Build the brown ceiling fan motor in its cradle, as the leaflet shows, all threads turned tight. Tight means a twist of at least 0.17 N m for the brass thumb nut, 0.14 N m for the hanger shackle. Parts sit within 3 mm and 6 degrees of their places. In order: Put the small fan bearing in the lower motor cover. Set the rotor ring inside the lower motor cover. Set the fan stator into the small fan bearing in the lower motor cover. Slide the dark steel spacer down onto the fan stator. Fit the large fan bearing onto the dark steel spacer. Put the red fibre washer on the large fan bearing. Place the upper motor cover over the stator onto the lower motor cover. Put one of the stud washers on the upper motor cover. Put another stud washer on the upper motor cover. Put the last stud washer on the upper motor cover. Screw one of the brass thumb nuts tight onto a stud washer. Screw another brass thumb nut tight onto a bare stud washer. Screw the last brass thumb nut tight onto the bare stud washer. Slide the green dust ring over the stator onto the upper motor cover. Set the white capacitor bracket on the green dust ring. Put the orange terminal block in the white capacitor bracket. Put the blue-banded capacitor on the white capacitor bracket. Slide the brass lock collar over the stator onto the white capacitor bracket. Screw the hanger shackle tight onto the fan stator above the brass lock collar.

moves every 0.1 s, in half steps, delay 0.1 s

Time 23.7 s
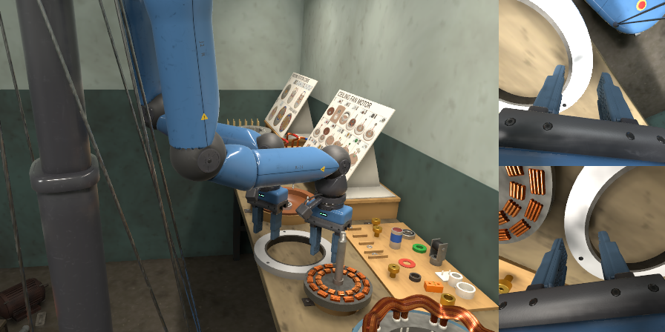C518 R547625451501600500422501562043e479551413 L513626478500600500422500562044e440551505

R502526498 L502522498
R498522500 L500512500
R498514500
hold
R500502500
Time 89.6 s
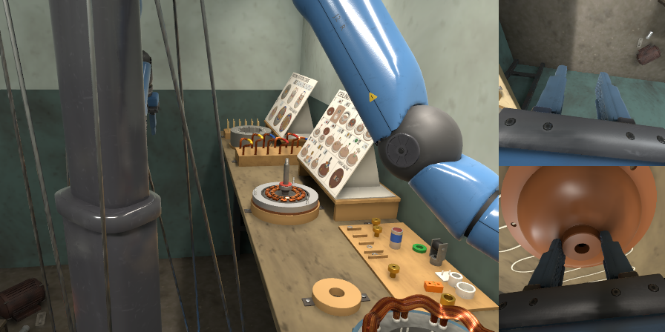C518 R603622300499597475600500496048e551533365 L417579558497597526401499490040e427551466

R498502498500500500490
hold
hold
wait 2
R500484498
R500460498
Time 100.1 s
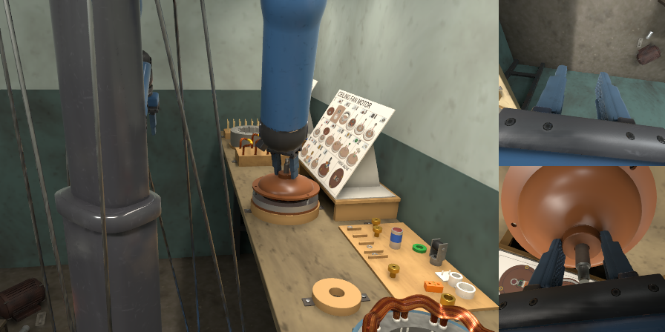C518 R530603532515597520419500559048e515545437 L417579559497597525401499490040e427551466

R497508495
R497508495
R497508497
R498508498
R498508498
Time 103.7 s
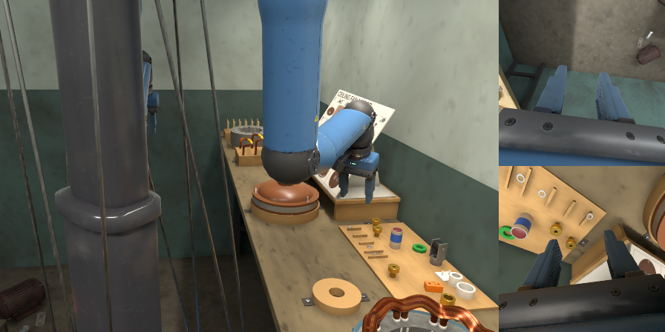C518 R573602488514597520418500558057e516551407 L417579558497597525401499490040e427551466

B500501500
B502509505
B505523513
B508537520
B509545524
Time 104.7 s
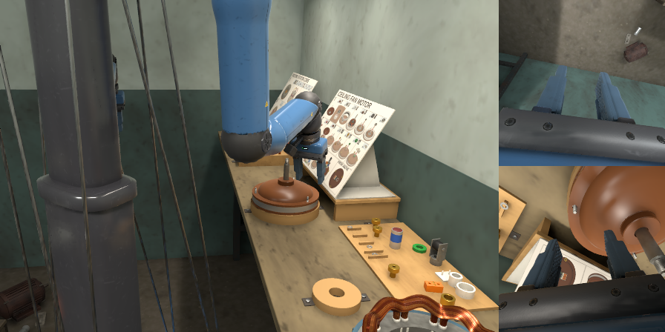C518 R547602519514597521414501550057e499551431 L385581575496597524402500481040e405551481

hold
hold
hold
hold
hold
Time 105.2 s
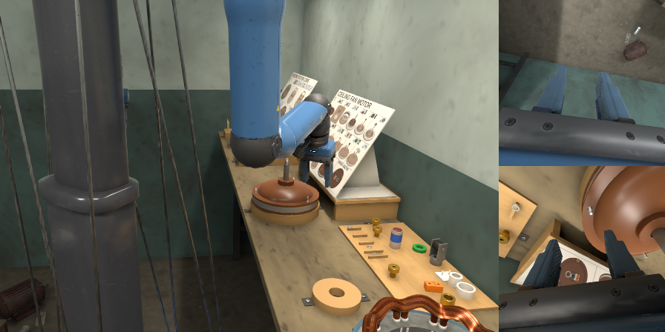C518 R550602515512597522414500550057e501551430 L389579571494597525402499481040e407551480

hold
hold
R506500491500502500474 L506496491 B500500500
R511500488498510502500
R519498482495522505500
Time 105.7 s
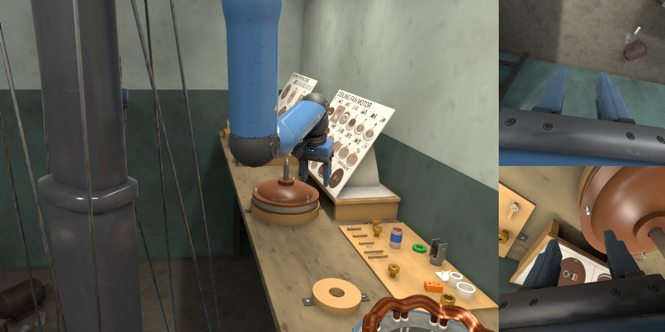C518 R550602515513597521414500552057e500551430 L389578571494597525402499481040e406551481

R534498467492540508500
R552498452489556512500
R565498441488566516500
R570498438488568516500
R562502446490564516500
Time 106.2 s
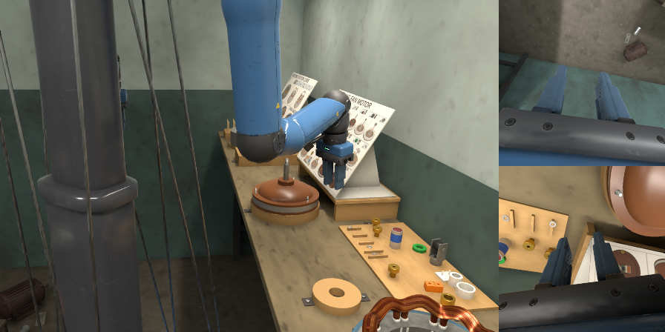C518 R565601502507600506454498589031e506550436 L389579572495597525402500481040e406551481

R547506457493554515500
R527512471496538509500
R514518483497522505500
R507538487498510502500
R506560491
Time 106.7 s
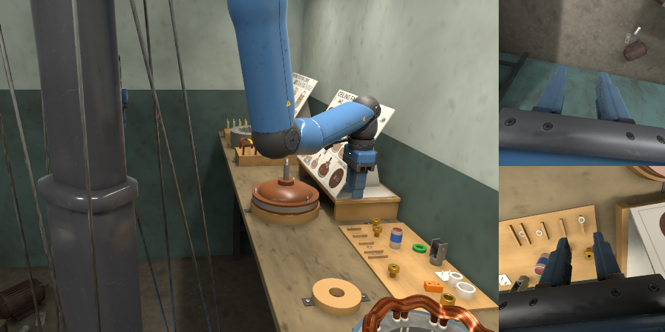C518 R573605496499600501485499599031e512549439 L389579572495597525402500481040e406551481

R504576493
R501578496
R498560498
R498538500
R498518498
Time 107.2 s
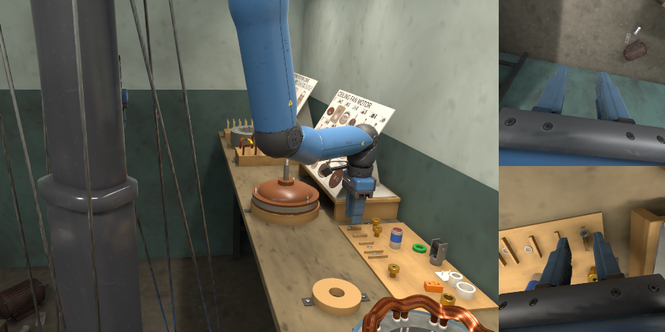C518 R574623495499600500485500599031e513549439 L389579572495597525402499481040e406551481

hold
hold
hold
R488508499
R481516502
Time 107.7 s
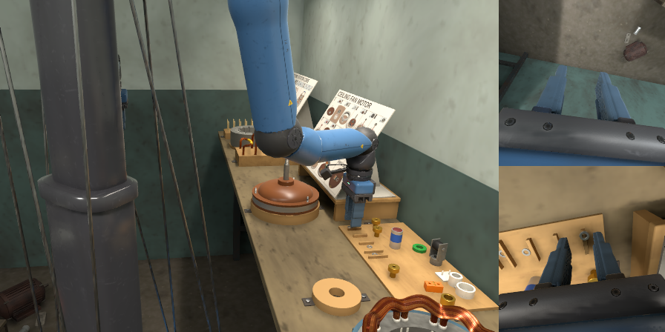C518 R574624495500600500485499599031e513549440 L389579572495597525402499481040e406551481

R485522501
R492520498
R498512498
hold
hold
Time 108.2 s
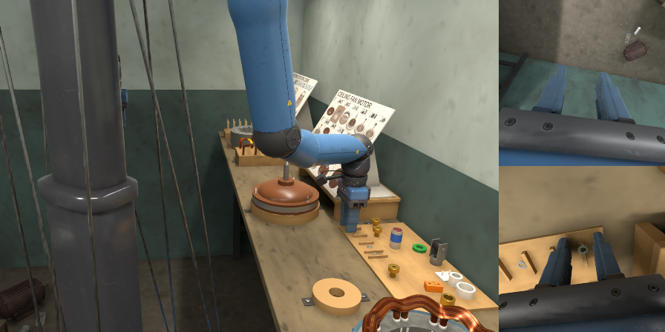C518 R572629495499600500485500599031e512549440 L389579572495597525402499481040e406551481

R498500498500500498478
hold
R497500497500500500500
R498500498
hold
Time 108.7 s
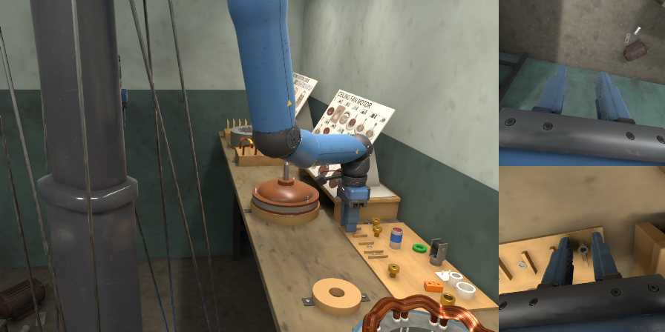C518 R571629495500600500485500599020e512549439 L389579572495597525402499481040e406551481

hold
hold
R498500498500500500496
R498500498500500500504
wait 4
R498482498
R497462497
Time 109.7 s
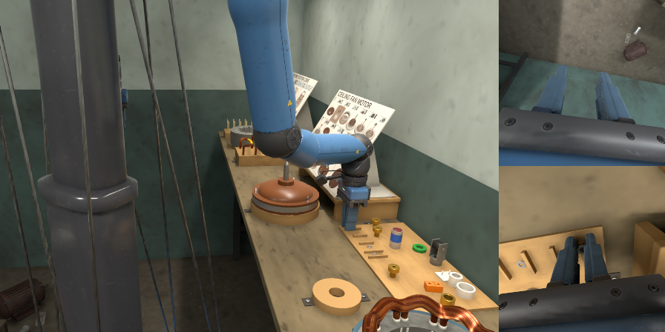C518 R572627496500600500485500599013e512549439 L389579572495597525402499481040e406551481

R492450500
R489446504
R489462504500492500500
R489482504500480500500
R484488507500462500500
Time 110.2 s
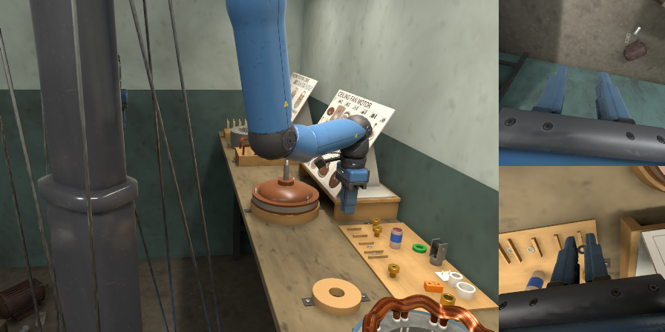C518 R570616497500600500480500598013e510550438 L389579572495597525402499481040e406551481

R479488510500446500500
R475490513500434500500
R468490515500426500500
R465492519500424502500
R464492521500424502500
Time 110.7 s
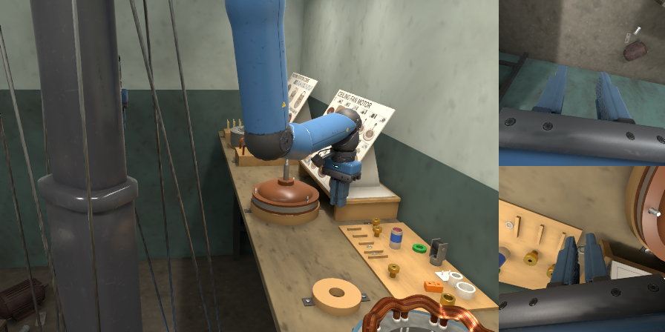C518 R563613501500600500429500570013e508550437 L389579572495597525402499481040e406551481

R464492521500426500500
R463494518500424500500
R463494518502424500500
R463492518502426500500
R465492519500426500500
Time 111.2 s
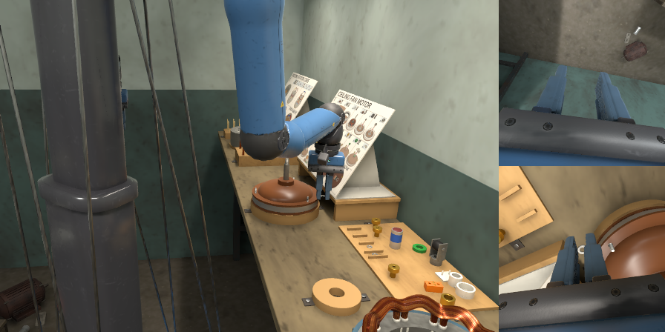C518 R553611507500600500400500504013e506550438 L389579572495597525402499481040e406551481

R467492519500430500500
R474494515500442500500
R479498510500456500500
R487504505500474502500
R491510502500488502500
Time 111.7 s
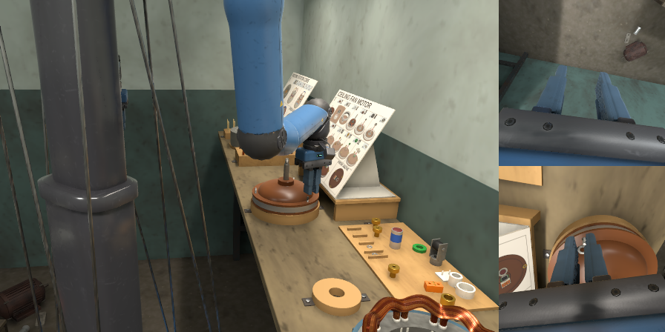C518 R546609512500600499413500451013e505550439 L389579572495597525402499481040e406551481

R496508499502496500500
hold
hold
hold
R498502498
R498504498
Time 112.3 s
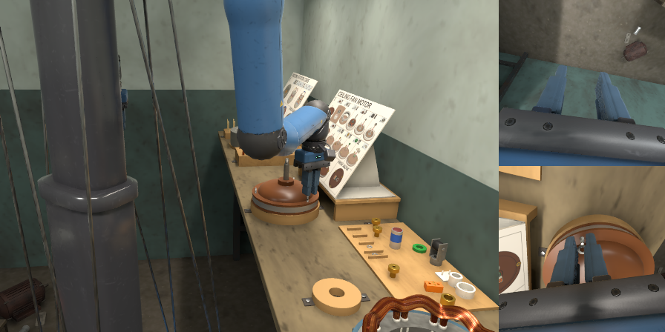C518 R546610512499600500414500449013e505550439 L389579572495597525402499481040e406551481

R498506498
R498508498
R498510498
R499512496
R499510496
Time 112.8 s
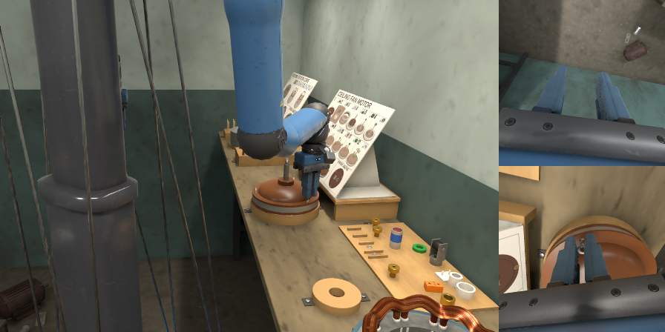C518 R546612512499600500414499449013e505550439 L389579572495597525402499481040e406551481

R498510498
R498512498
R498512498
R498510498
R498510498
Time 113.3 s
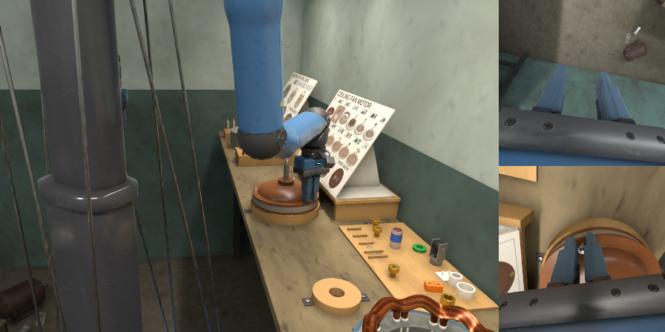C518 R546615512499600500414499449013e505550439 L389579572495597525402499481040e406551481

R498510498
R498510498
R498508498
hold
hold
R497504497500500500510
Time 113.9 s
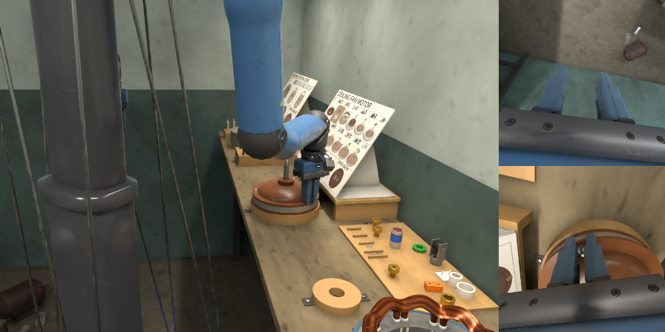C518 R546617512500600500414500449013e505550439 L389579572495597525402500481040e406551481

R497504497498500500509
hold
hold
R500504498
hold
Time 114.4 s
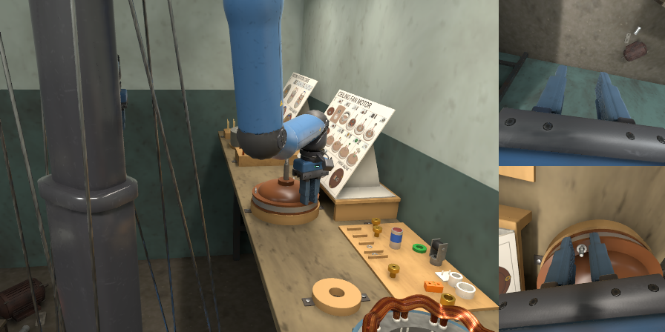C518 R545617512500600499414500449022e505550439 L389579572495597525402500481040e406551481

R500494498
R500478498
R504468493502500500509
R510472482500502500500
R522486468500508500500
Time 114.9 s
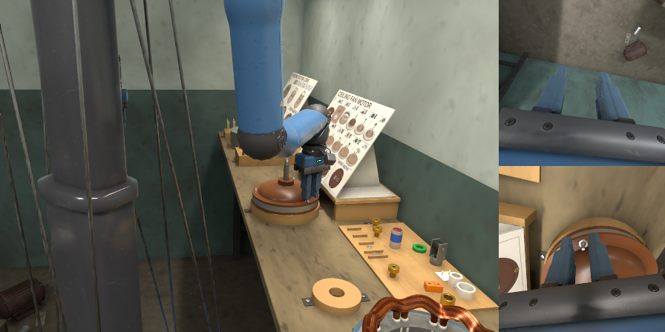C518 R546612511500600500414500449022e505550439 L389579572495597525402499481040e406551481

R538504451500514500500
R555516432500518500500
R568522417500522500500
R576524409500524500500
R577526407500524500500
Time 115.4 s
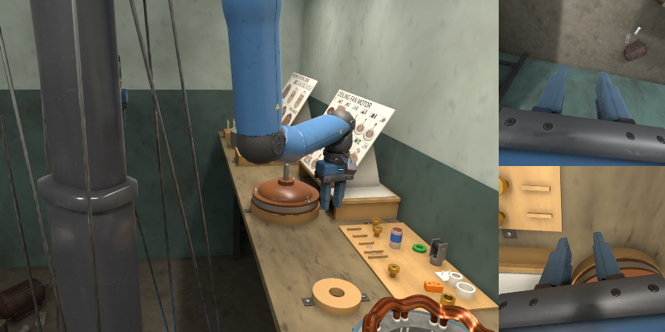C518 R561614494499600500407499464031e504551433 L389579572495597525402500481040e406551481

R572524410498522498500
R566520417498522498500
R557518431498518498500
R540518450498514500500
R524520468
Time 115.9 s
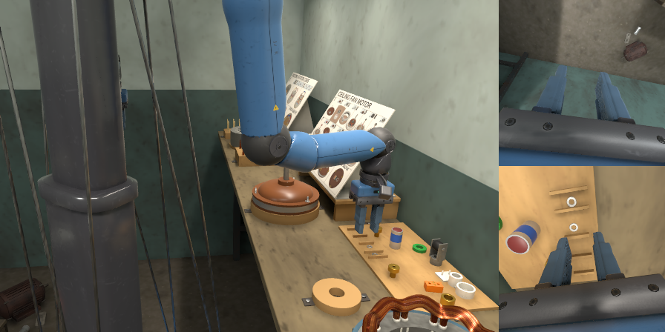C518 R578620473499600500402499483031e506551431 L389579572495597525402500481040e406551481

R511524486500502498500
R503520495
hold
hold
hold
hold
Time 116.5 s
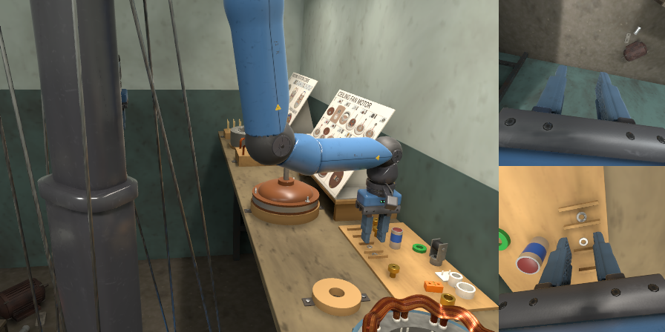C518 R581624470500600500401500485031e508550432 L389579572495597525402499481040e406551481

R497518497
R497532497500502500500
R498530498
R498524498
R498514498
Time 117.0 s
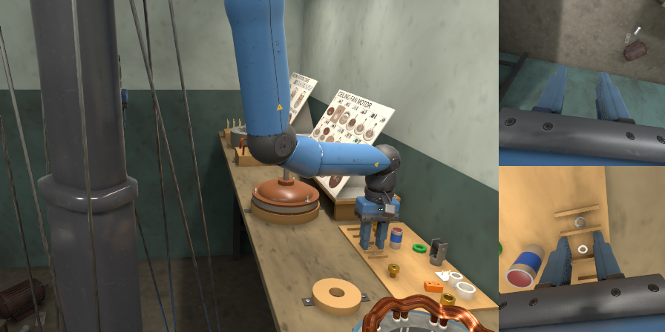C518 R581630470500600500401500486031e509550432 L389579572495597525402499481040e406551481

hold
R499504496500500500478
hold
hold
hold
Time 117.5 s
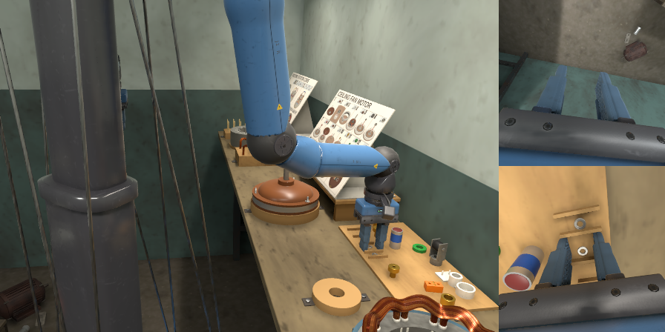C518 R581630470500600500401500486024e509550432 L389579572495597525402500481040e406551481

R498506498
hold
hold
R498506498500500500496
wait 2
R498486498
R496464499
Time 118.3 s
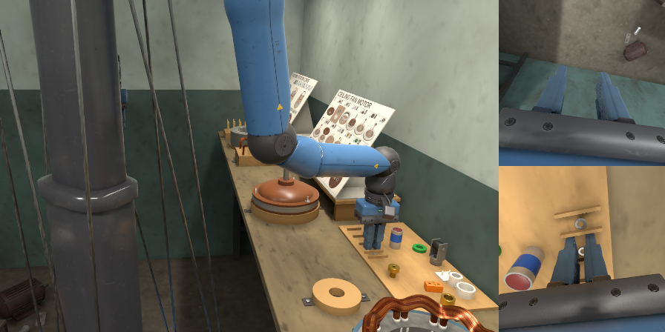C518 R581630470500600500401500486013e510550432 L389579572495597525402500481040e406551481

R492448506
R487444513500498502500
R486458517500492502500
R486476517500484500500
R482486525500470500500
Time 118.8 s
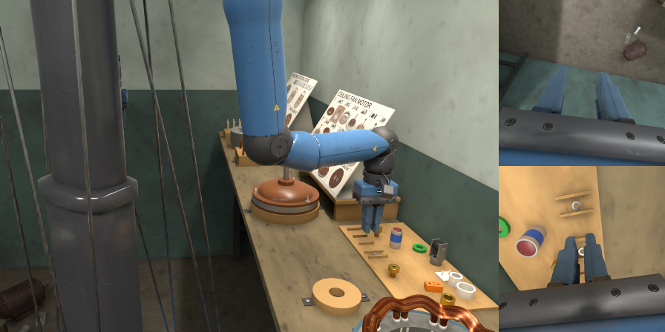C518 R579618473500600500401500483012e507551431 L389579572495597525402499481040e406551481

R473490539500456500500
R460488558502446500500
R448486574502436500500
R441484585500430500500
R440484593500426500500
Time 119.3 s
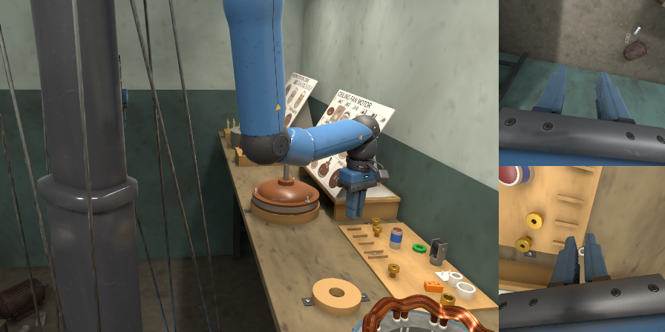C518 R570614487500600499419500442012e506551433 L389579572495597525402499481040e406551481

R443484596502424502500
R447484597502424502500
R450484599502424500500
R452484600502424500500
R456484601502426500500
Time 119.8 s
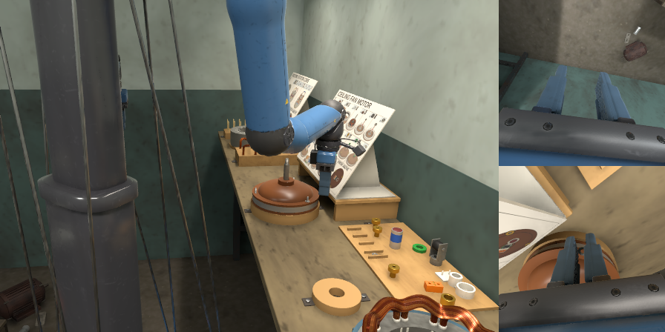C518 R555609515500600499479499402012e509549444 L389579572495597525402499481040e406551481

R460482602500426500500
R462482602500426500500
R465482599502428500500
R469486581502440500500
R475488562502452500500
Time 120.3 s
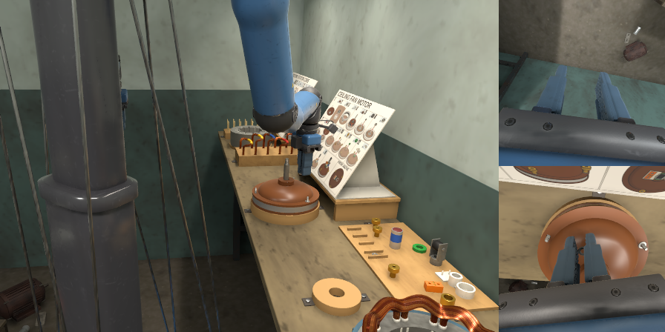C518 R544605544501600499549499413012e513541466 L389579572495597525402499481040e406551481

R486492536500466500500
R492498519500478500500
R494516507502490500500
R495530503
R496532499500500500500
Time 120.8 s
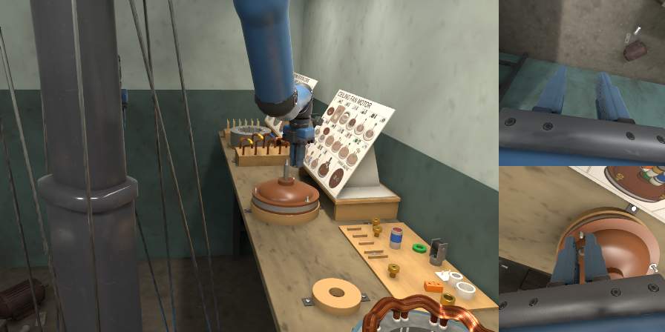C518 R541606555500600500572500431012e514534477 L389579572495597525402499481040e406551481

R497524497
R497512495
hold
hold
hold
